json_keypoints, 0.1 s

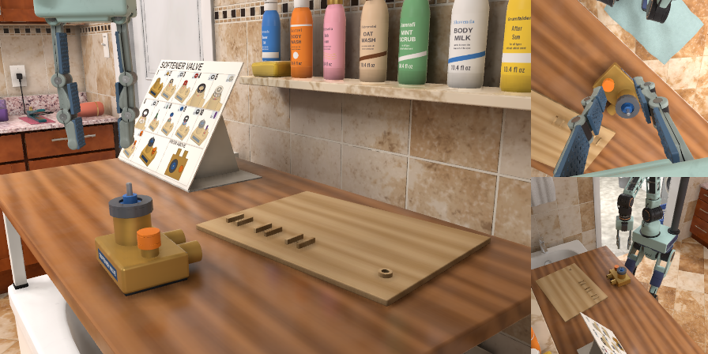R 372 -2 212, 1 0 -100, -53 85 0, 44. Base. Camera -39 -463 302, 83 49 -25, 50 -86 -2
{"arm": {"points": [370.8, -3.0, 331.8, 388.7, -29.6, 211.8, 354.6, 24.8, 211.9]}, "base": [0.0, 0.0, 0.000]}

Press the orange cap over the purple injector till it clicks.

{"done": true}
